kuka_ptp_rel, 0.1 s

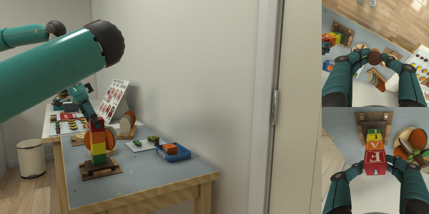R joints 141 45 -84 108 91 -91 19, 493 -11 170, 40 -11 -91, 28 96 1, 39, tips 0 -28 145, 12 28 146, -12 28 147. L joints 159 75 -103 100 -55 96 150, 468 202 265, 0 0 -100, -10 99 0, 22, tips 0 20 145, 12 -19 146, -12 -20 146. Torso joints 359. Base. Camera 130 -718 361, 68 71 -18, 72 -69 -2

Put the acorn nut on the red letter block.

R: PTP_REL {A1 -0.12, A2 -0.02, A3 -0.05, A4 0.07, A5 -0.13, A6 0.07, A7 0.08}
R: GRIP(24.3)
R: SET_thumb({thumb_x 0.0, thumb_y -2.5, thumb_z 1.2})
R: SET_index({index_x 0.0, index_y 1.3, index_z -0.4})
R: SET_middle({middle_x 0.0, middle_y 1.4, middle_z 0.5})
L: GRIP(7.7)
